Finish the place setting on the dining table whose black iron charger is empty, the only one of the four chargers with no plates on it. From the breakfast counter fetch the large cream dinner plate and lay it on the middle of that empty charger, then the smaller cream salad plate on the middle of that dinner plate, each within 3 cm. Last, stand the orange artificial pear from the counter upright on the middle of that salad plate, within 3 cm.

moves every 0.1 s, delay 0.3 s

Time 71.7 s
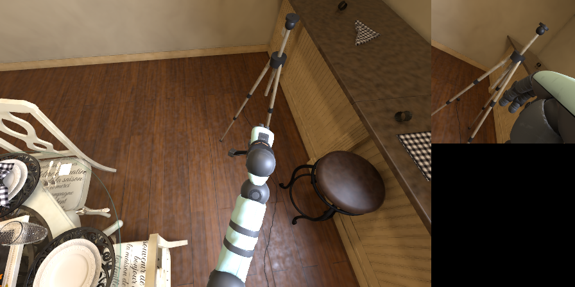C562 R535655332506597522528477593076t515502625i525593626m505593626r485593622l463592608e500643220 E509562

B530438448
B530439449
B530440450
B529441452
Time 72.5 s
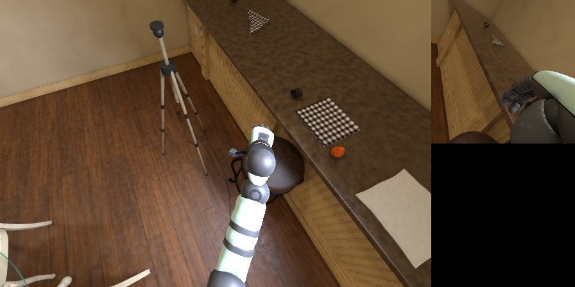C562 R535655331506597522528477593076t515502625i525593626m505593626r485593622l463592608e504643221 E509562

B523455463
B522458465
B520461467
B518465470
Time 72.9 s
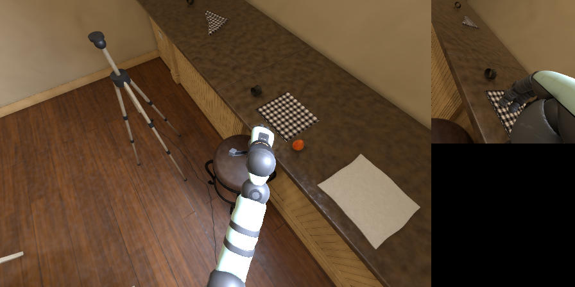C562 R535655332506597522528477593076t515502625i525593626m505593626r485593622l463592608e504642221 E509562

B516469474
B514472477
B513476480
B511480483
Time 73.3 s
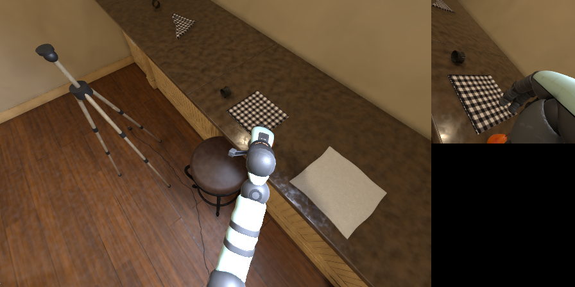C562 R535655332506597522528477593076t515502625i525593626m505593626r485593622l463592608e504642221 E509562

B508484486
B506488490
B504492494
B502496497
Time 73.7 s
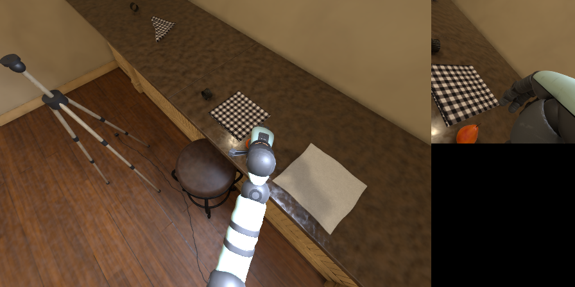C562 R535655332506597522528477593076t515502625i525593626m505593626r485593622l463592608e504642221 E509562

hold
hold
hold
hold
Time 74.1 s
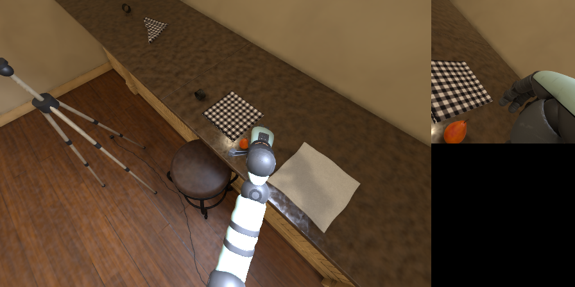C562 R535655331506597522528477593076t515502625i525593626m505593626r485593622l463592608e504642221 E509562

R500504504
R500510510499499500500
R500517518498499501500
R500522524498499501500
R500526527497499501500
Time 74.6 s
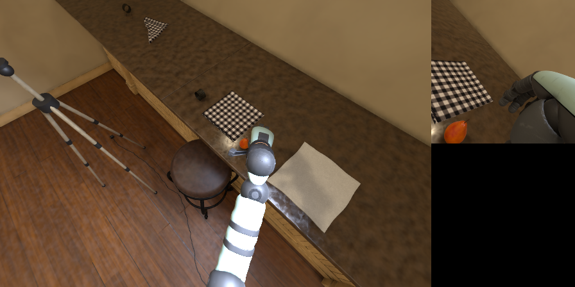C562 R535657333506597522528477593076t515502625i525593626m505593626r485593622l463592608e504642222 E509562

R500528529496499501500
R499527529496499501500
R499524526495499501500
R500518520496499501500
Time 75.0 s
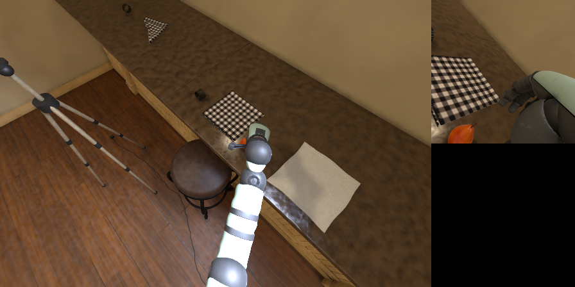C562 R535667343504598517526482595076t515502625i525593626m505593626r485593622l463592608e506636232 E509562

R500511514497499500500
R500506505
R500501502500500500500
hold
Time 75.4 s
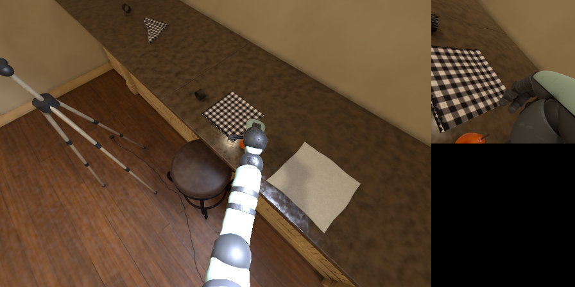C562 R535677353502599510525489596076t515502625i525593626m505593626r485593622l463592608e508629242 E509562

R500500500
R500501499
R500506499
R500512500m500499500r500499500
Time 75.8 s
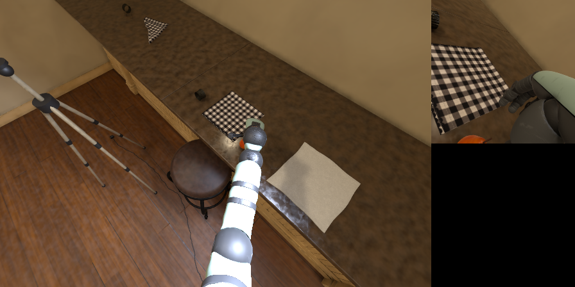C562 R535678354503600510525490596076t515502625i525593626m505593626r485593622l463592608e508628243 E509562

R500520501t500501500m500500499
R499527500501500500500t501506500i500498500m500499499r500497500l500498501
R499529499t500501500i500499500m500498500r500498500
R500527499t500502500i500497500m500496501r500497500l501497501
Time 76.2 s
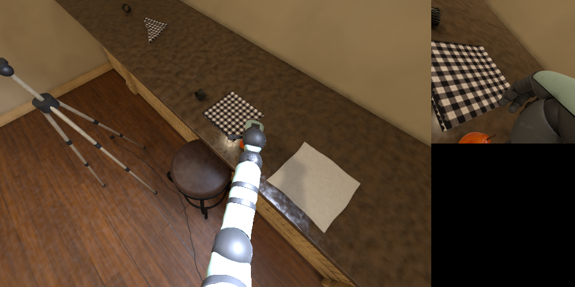C562 R535683354503600510525490596076t515502625i525593626m505592625r485592622l463592608e508628243 E509562

R500523501t500501500i500497500m500496501r500497500l501497501
R500521500t500503500i500497500m500496500r500497500l501497500
R500515500i500497500r500498500
R500510500i500500499
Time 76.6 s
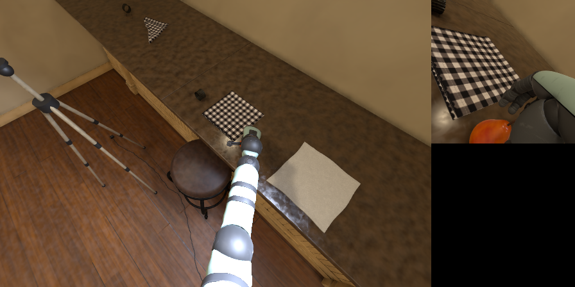C562 R534695354503599510525489596069t515505625i524590626m505589626r485589622l463588609e508626245 E509562

Rt500507500i500497500m500498500
R500501500499500500500t500500499i500499500m500499500
Rt500502500i500497500m500499500
Rt500507500i500494500m500496500r501493500l501494500
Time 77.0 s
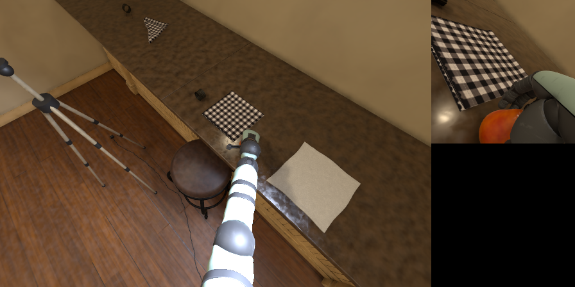C562 R534700354503599511525489596063t515509625i524587625m505586626r486587622l464586609e509624247 E509562

Rt500503500i500498500m500497500r500497500l501495500
Rt500504500i500496500m500494500r500495500l501494500
Rt500503500i499494500m500492500r501494500l501494500
Rt500507500i499491500r501491500l501494500
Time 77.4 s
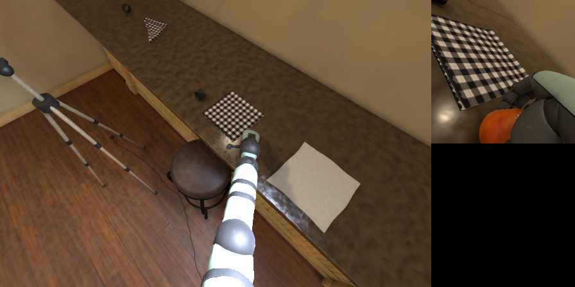C562 R534700354503600510525490596055t515513625i524583625m505583626r486583622l464582609e509624247 E509562

Rt500504500i500495500m500494500r500495500l501494500
Rt500500499i500499500m500499500r500495500l501495500
Rt500506499i500497499m500498499r500496500
Rt501513498i500494499m500497499
